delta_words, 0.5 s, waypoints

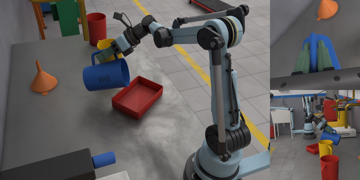R -120 487 750, -81 58 -4, 18 32 93, 15. Camera 1541, 0 65 76, 100 -1 0

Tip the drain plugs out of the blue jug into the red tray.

R right 7 down 2 tipleft 4 close 15
